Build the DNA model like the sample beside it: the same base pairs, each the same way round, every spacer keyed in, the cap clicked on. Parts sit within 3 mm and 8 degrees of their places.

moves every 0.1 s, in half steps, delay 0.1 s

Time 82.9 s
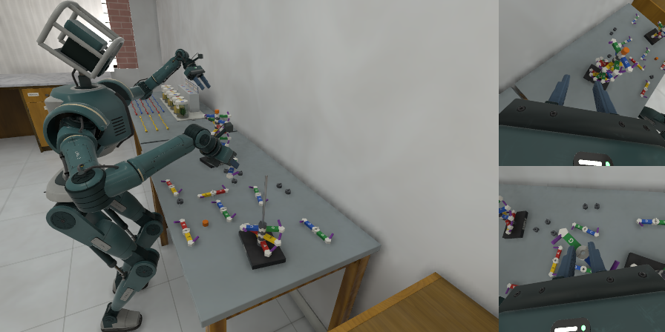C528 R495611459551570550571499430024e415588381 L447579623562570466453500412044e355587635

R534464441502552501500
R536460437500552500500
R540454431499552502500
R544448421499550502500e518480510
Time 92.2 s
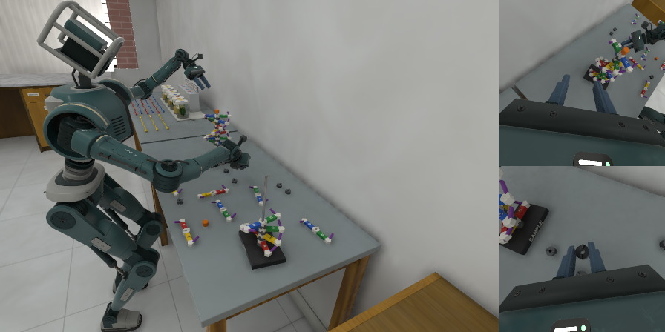C528 R500646526523570568595499468024e444607431 L447579623562570466452500412044e355587635

R517432390499532502500
R517434390500538500500
R517436388500544500500
R517438390500548500500
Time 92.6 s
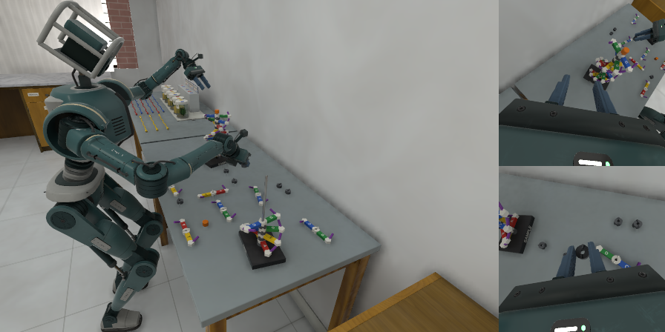C528 R505630499542570557581499441024e438597407 L447579623562570466452500412044e355587635

R515442394500548500500e468464441
R517442395500550500500e469466450
R515442396502552501500e472470459
R515442396502550501500
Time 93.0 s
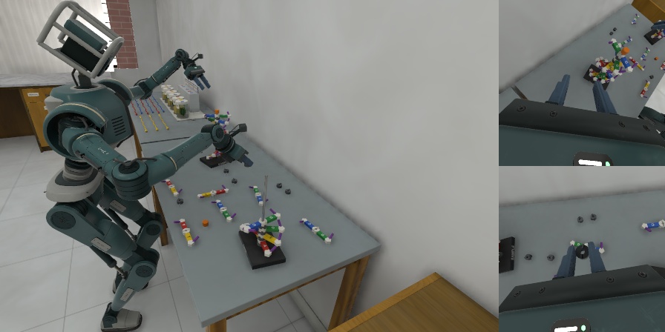C528 R508619479559570541558499418024e433591398 L447579623562570466453500412044e355587635

R517440390499550502500
R517438388499546502500
R515436386500542500500
R516436385498538499500
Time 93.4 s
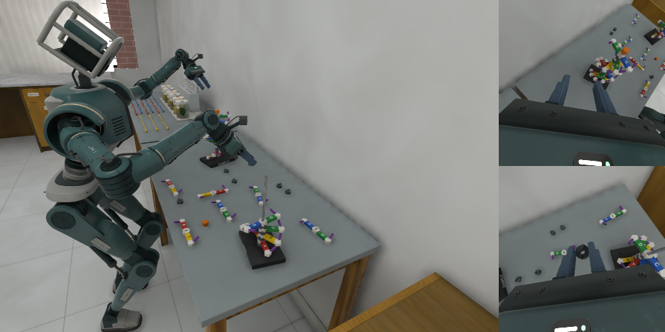C528 R512603451570570515522500402024e426584389 L447579623562570466453500412044e355587635

R516440389498530499500
R513444400500524500500
R511450413500518500500
R508464435500512500500
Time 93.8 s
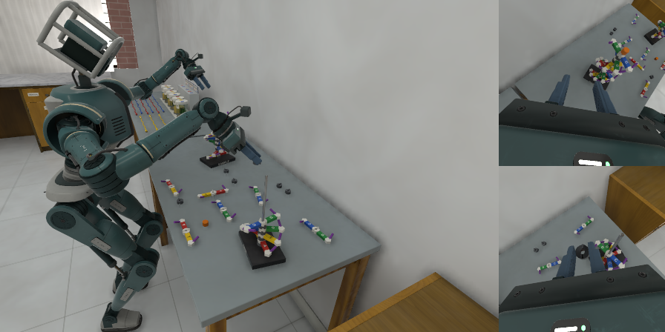C528 R515591430571570501503499400024e422581386 L447579623562570466453500412044e355587635

R506476456500508500500e492488494
R504488476e495490497
R501494491
hold
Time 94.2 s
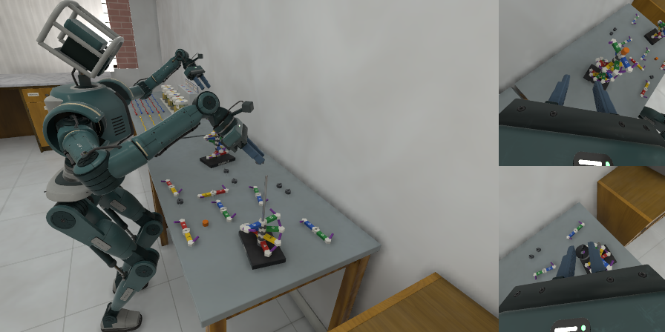C528 R516588423571570499499499400024e421579385 L447579623562570466453500412044e355587635

hold
R511500481500502500500
R521502463500504500500
R522512457500504500500
